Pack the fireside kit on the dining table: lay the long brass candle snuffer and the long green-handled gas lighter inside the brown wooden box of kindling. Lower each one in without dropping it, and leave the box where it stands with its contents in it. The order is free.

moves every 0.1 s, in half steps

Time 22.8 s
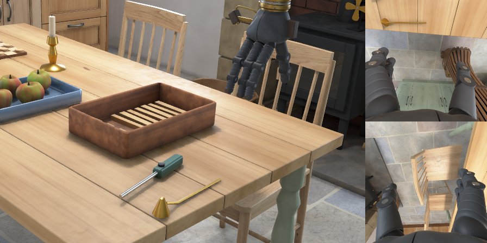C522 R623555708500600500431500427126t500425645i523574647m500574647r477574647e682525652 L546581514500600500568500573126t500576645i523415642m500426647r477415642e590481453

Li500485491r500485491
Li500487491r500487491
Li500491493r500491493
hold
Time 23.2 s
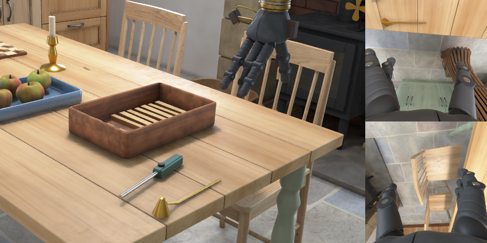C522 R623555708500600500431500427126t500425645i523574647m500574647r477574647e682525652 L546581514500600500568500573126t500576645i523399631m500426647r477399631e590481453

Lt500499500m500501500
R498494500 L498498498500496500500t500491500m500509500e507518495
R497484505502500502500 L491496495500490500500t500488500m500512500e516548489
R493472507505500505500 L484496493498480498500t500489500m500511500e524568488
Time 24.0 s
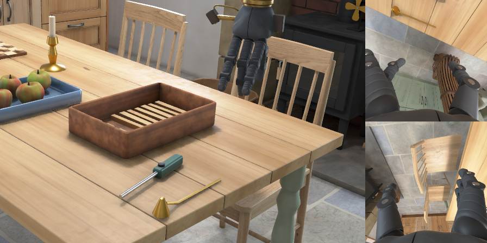C522 R618540712491599508432500427126t500425645i523574647m500574647r477574647e680521654 L537579510503600498537501593092t500559646i523398630m500449647r477398630e595501452

R488444512510500508500 L461490484493448497500t500493500m500512496
R492456510507500507500 L461490484493448497500t500492499m500512491
R495466507505500505500 L461492484492448499500t500491500m500513485
R496478503503500504500 L460492483492450499500t500491499m500511488
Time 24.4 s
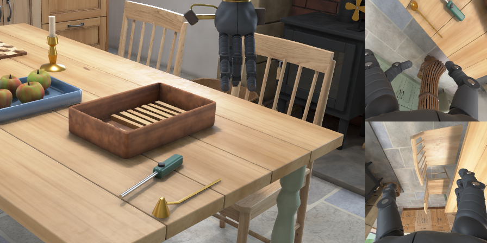C522 R616531714486598513431500427126t500425645i523574647m500574647r477574647e679517655 L529577506507600495496505600066t500550645i523398630m500466635r477398630e595513459

R498488502 L461490484492450499500t500491496m500510493
R500494502500500502500 L461488484492448499500t500491492m500510498
L461490484490448502500t500491489m500506499
L460490483490450502500t500488487m500506499
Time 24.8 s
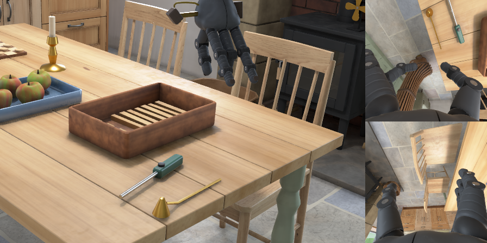C522 R616530714485598514431500427126t500425645i523574647m500574647r477574647e679517655 L520575502510599492458512590044t500538637i523398630m500476631r477398630e591519468

L460490483490450502500t500489490
L463490486490454502500t500491494m500503500
L467492487492460501500t500493498
L476494490492468501500t500495500
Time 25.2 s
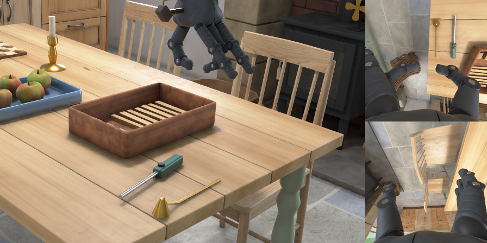C522 R616530714485598513431500427126t500425645i523574647m500574647r477574647e679517655 L512573499514599490430517570030t500527628i523398630m500479631r477398630e586520478

L484494493494478501500t500495500m500501499
L489496494496486503500t500494499i500501501m500505497r500501501
L493498497498492502500t500500501i500500499m500502499r500500499
L498498498498496500500t500498499i500501501m500505498r500501501
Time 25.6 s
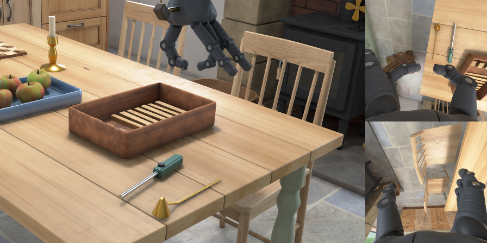C522 R616530714485598513431500427126t500425645i523574647m500574647r477574647e679517655 L510572498514598489423518562024t500523629i523399631m500482629r477399631e584520482

L500498500t500501501i500499499m500498502r500499499
R500500500 Lt500499501i500497497m500497502r500497497
Lt500499501
Lt500499500
Li500497497r500497497
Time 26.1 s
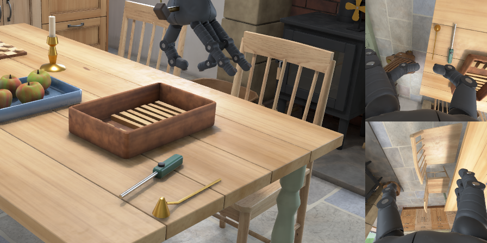C522 R616530714485598513431500427126t500425645i523574647m500574647r477574647e679517655 L510572498514598489423518562025t500523629i523400631m500480631r477400631e584520482

hold
R502498498 L502498500
hold
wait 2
R500502500 L500502500
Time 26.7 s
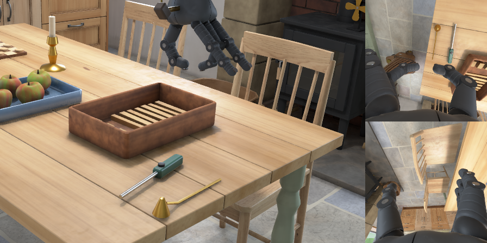C522 R616530714485598513431500427126t500425645i523574647m500574647r477574647e679517655 L510572498514598489423518562025t500522629i523400631m500480631r477400631e584520482

R500510500e500510500 L500510500e500510500
R502520500e500522500 L500520500e500522498
R502528500e500532500 L500528500e500530498
R500536500e500536500 L500536500e500536498
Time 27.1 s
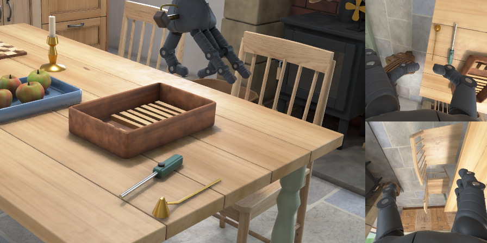C522 R616535714485598513431500427126t500425645i523574647m500574647r477574647e679521655 L510577498514598489423518562025t500522629i523400631m500480631r477400631e584524482

R500546500e500542498 L500546500e500542500
R500552500e502546498 L500550500e500544502
R500544500e500544498 L500544500e500542500
R500540500e500542498 L500540500e500542498
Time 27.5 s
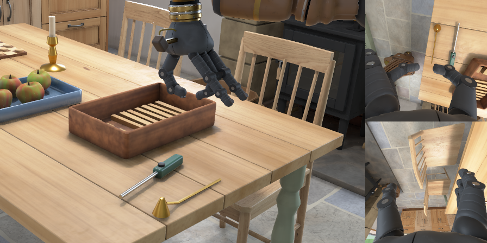C522 R616545714485598513431500427126t500425645i523574647m500574647r477574647e679531655 L510587498514598489423518562025t500522629i523400631m500480631r477400631e584534482

R502540500e500542500 L502540498e500542498
R502540500e500542498 L502540498e500540498
R500538500e500540500 L500538500e500538500
R500538500e500540498 L500538500e500540500
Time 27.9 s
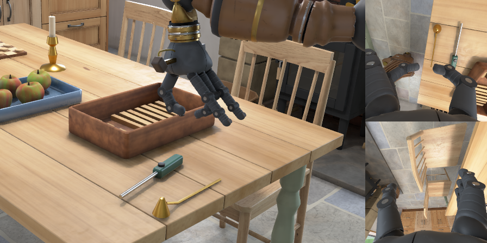C522 R616555714485598514431500427126t500425645i523574647m500574647r477574647e679540655 L510596498514598489423518562025t500522629i523400631m500480631r477400631e584543482

R500540500e500542498 L500540500e500542500
R500542500e500542498 L500542500e500542500
R502538498e500540500 L500538500e500540500
R502538498e500540500 L502538500e500540498
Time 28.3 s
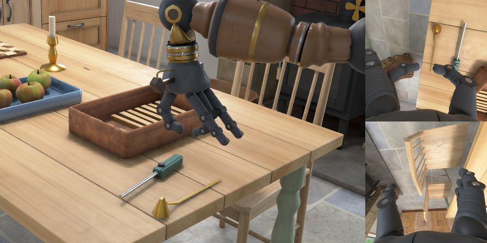C522 R616564714485598513431500427126t500425645i523574647m500574647r477574647e679550655 L510606498514598489423518562025t500522629i523400631m500480631r477400631e584553482

R500540500e500540500 L502538500e500540498
R500540500e500540500 L500540500e500540500
R500536500e500538500 L500538500e500538500
R502536500e500538500 L500536500e500538498
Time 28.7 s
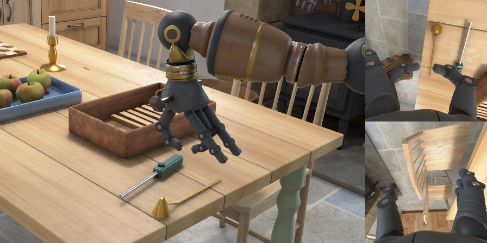C522 R616573714485598513431500427126t500425645i523574647m500574647r477574647e679559655 L510615498514598489423518562025t500522629i523400631m500480631r477400631e584562482

R502538500e500540500 L500538498e500540500
R502540500e500540500 L500540500e500540500
R500538500e500538500 L500538500e500540500
R500536500e498538500 L500534500e500538498
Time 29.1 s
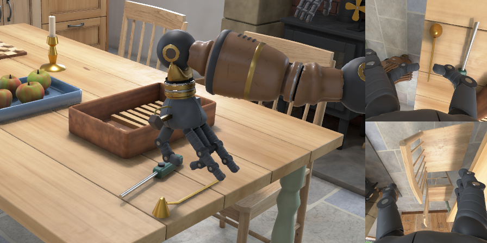C522 R616582714485598513431500427126t500425645i523574647m500574647r477574647e679568655 L510624498514598489423518562025t500522629i523400631m500480631r477400631e584570482

R500530500e498536500 L502528500e499536496
R500518500e496526501 L502520500e499528496
R502508500 L500510500
hold
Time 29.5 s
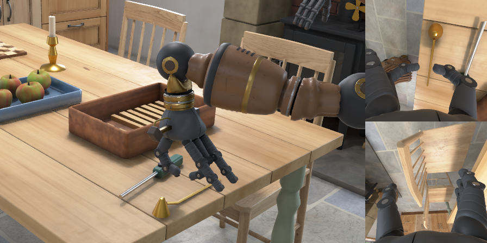C522 R616586714485598513431500427126t500425645i523574647m500574647r477574647e679573655 L510628498514598489423518562025t500522629i523400631m500480631r477400631e584576482

L502500500
hold
hold
L500502500
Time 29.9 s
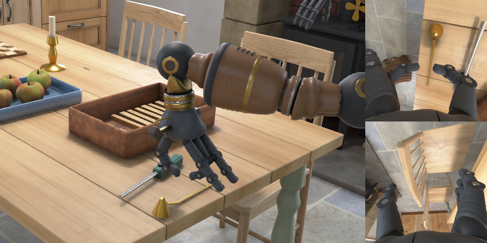C522 R616586714485598513431500427126t500425645i523574647m500574647r477574647e679573655 L510628498514598489423518562025t500522629i523400631m500480631r477400631e584576482

L500512502
L499524504
L497536505500502500500
L496544503
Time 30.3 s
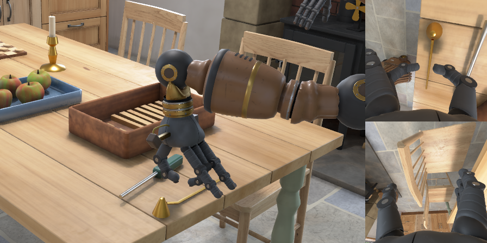C522 R617586714485598513431500427126t500425645i523574647m500574647r477574647e679573655 L509633499514598489424518562025t500522629i523400631m500480631r477400631e584578484

L498544502
L500536500
L502528500
L502520500
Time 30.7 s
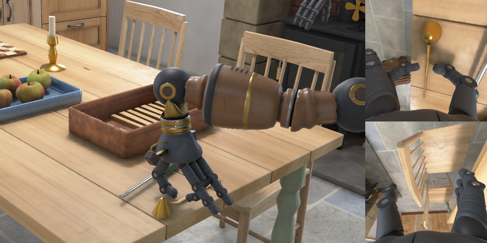C522 R616586714485598513431500427126t500425645i523574647m500574647r477574647e679573655 L509642499514598489424518562025t500522629i523400631m500480631r477400631e585580487

L500514500
L500510500
hold
R498500498
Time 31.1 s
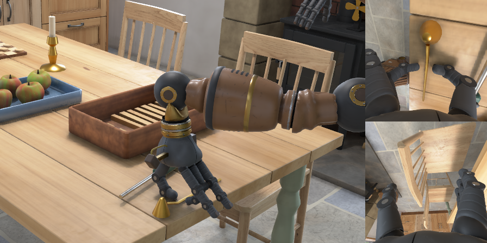C522 R617586714485598513431500427126t500425645i523574647m500574647r477574647e679573655 L509643499513598489424517562024t500521628i523400631m500480631r477400631e585581488

Lt500502502
hold
Lt500498502i500498498m500504500r500498498
Lt500496502m500505500
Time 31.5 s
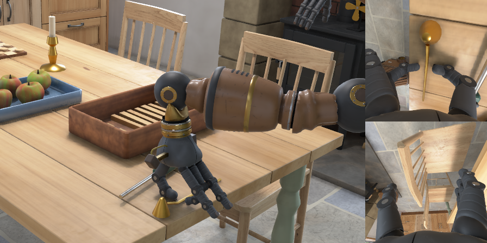C522 R617587714485598513431500427126t500425645i523574647m500574647r477574647e679573655 L509643499513599489424517562021t500520628i523400632m500481631r477400632e585581488

L502508498500500498500t500496501m500505500
Li500497497m500505500r500497497
Lt500497501m500505500
Lm500505500
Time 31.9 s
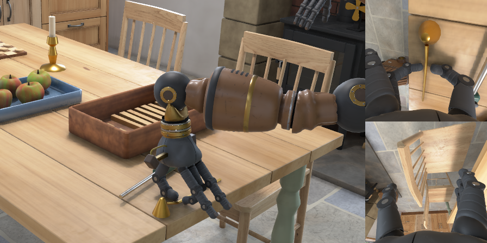C522 R617586714485598513431500427126t500425645i523574647m500574647r477574647e679573655 L509643499513599489424517563012t500517628i523401632m500487631r477401632e585581488

Lt500497501m500505500
L504506497t500497501m500505500
Lt500497501m500505500
Lt500497501m500505500
